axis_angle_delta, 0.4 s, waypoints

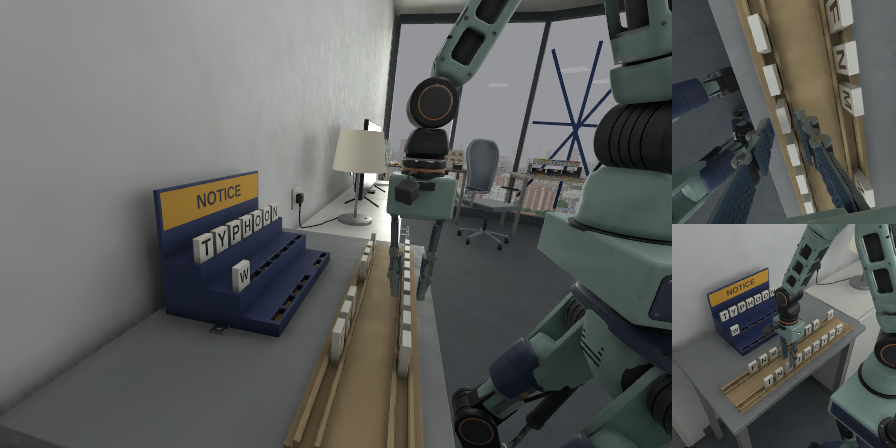R 354 71 84, -1 1 -100, 100 -2 -1, 30. Base. Camera 392 544 312, 18 -94 -28, -98 -21 6

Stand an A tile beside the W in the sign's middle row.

position: 0.0 0.0 -3.4; rotation: -0.22 0.95 -0.22 0.1
base: 0.0 0.0 0.0
